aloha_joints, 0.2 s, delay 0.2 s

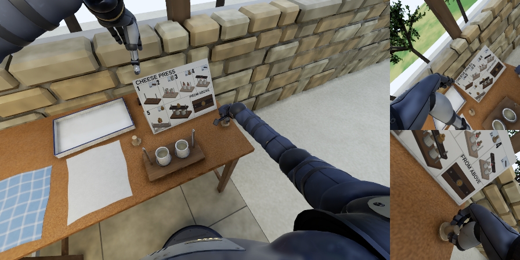R joints 36 23 -36 56 21 -43 3, 669 -291 47, 6 -25 -97, 97 26 0, 17, tips 15 31 124, 21 63 125, 4 63 125, -13 57 122, -28 60 109. L joints 98 26 -73 99 65 -97 67, 567 63 513, 0 0 -100, -100 0 0, 96, tips 15 12 123, 21 -106 124, 4 -106 125, -13 -107 122, -28 -104 102. Torso joints 913. Base. Camera 123 -14 755, 58 -11 -81, -19 -98 0
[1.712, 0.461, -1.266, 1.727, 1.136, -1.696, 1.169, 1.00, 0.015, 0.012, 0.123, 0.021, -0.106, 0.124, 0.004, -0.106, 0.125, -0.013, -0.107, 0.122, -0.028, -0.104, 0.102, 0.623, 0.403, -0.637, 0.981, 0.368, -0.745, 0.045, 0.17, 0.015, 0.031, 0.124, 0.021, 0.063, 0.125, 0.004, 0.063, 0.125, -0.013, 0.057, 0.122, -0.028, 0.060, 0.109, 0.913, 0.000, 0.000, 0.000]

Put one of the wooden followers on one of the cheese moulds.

[1.712, 0.464, -1.265, 1.727, 1.136, -1.695, 1.167, 1.00, 0.015, 0.012, 0.123, 0.021, -0.106, 0.124, 0.004, -0.106, 0.125, -0.013, -0.107, 0.122, -0.028, -0.104, 0.102, 0.605, 0.397, -0.649, 1.195, 0.297, -0.922, 0.140, 0.02, 0.016, 0.043, 0.121, 0.021, 0.055, 0.123, 0.004, 0.059, 0.123, -0.013, 0.057, 0.122, -0.028, 0.061, 0.109, 0.913, 0.000, 0.000, 0.000]
